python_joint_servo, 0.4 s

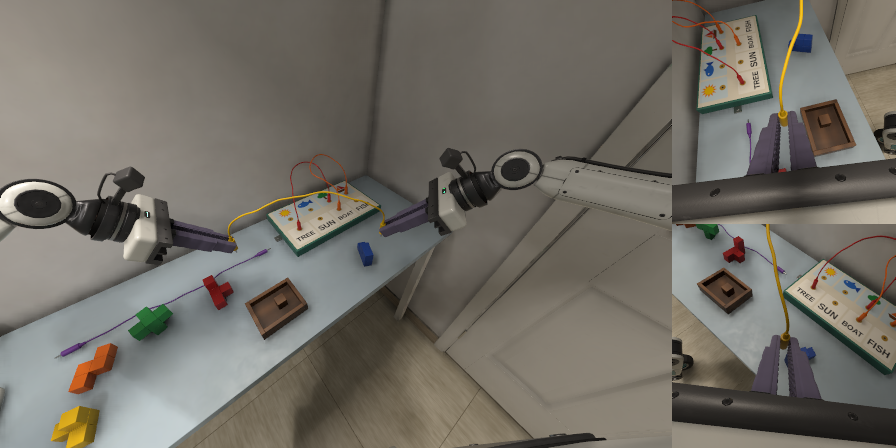R joints 88 66 -95 106 112 -45 -37, 512 -180 196, 30 63 -72, 91 -42 1, 12. L joints 87 67 -92 107 111 -47 -36, 507 182 198, 29 -63 -72, -91 -42 -1, 12. Torso joints 356. Base. Camera 152 -11 570, 72 -9 -69, -13 -99 0
right.servo_j([1.533, 1.159, -1.650, 1.847, 1.956, -0.791, -0.647])
right.gripper.move(0.012)
left.servo_j([1.512, 1.172, -1.611, 1.864, 1.935, -0.818, -0.626])
left.gripper.move(0.012)
torso.move(0.356)
base.move(0.000, 0.000, 0.000)

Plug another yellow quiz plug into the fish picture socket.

right.servo_j([1.520, 1.165, -1.645, 1.838, 1.973, -0.780, -0.660])
right.gripper.move(0.000)
left.servo_j([1.489, 1.167, -1.602, 1.845, 1.957, -0.789, -0.658])
left.gripper.move(0.000)
